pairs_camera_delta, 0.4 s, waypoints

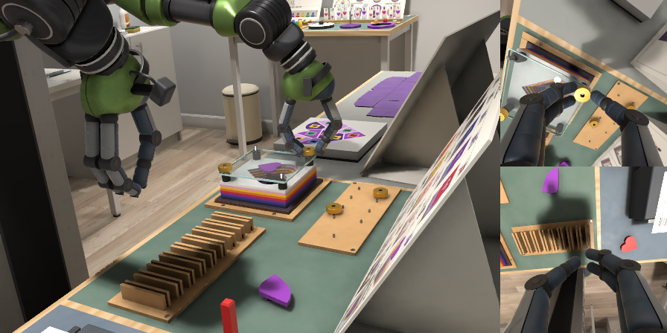R -141 16 669, 9 93 36, -49 35 -80, 7, tips 0 -13 145, 12 11 146, -12 11 146. L 107 -37 1002, 6 93 36, 99 -2 -13, 20, tips 0 19 145, 12 -18 146, -12 -19 146. Base. Camera 414, -8 -93 -36

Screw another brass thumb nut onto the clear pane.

R: position x=+0 y=+0 z=+0 grip=+1 thumb thumb_x=+0 thumb_y=+0 thumb_z=+0 index index_x=+0 index_y=-1 index_z=+0 middle middle_x=+0 middle_y=-1 middle_z=+0 | L: position x=+0 y=-3 z=+1 rotation rx=-4.8 ry=-50.8 rz=-19.8 grip=+7 thumb thumb_x=+0 thumb_y=+4 thumb_z=-1 index index_x=+0 index_y=-4 index_z=+0 middle middle_x=+0 middle_y=-3 middle_z=+0 | base forward=+0 left=+0 turn_left=+0.0
